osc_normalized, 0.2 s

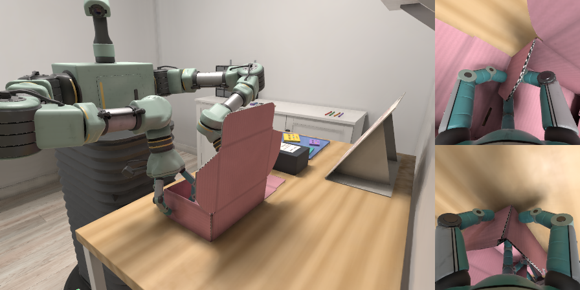R 443 -99 28, 24 -1 -97, -39 92 -10, 52, tips 0 -33 139, 25 14 135, -34 21 142. L 546 110 14, 62 2 -78, 67 -53 52, 0, tips 0 8 132, 11 -3 132, -5 0 132. Base. Camera 879 -479 396, -58 74 -33, 79 62 1

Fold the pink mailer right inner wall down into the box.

[0.007, -0.006, 0.035, 0.086, 0.005, -0.011, 0.20, 0.000, -0.012, -0.001, 0.023, 0.013, 0.011, -0.012, 0.007, -0.010, 0.001, 0.002, -0.001, 0.000, 0.000, 0.000, 0.96, 0.000, 0.000, 0.000, 0.000, 0.000, 0.000, 0.000, 0.000, 0.000, 0.000, 0.000, 0.000]
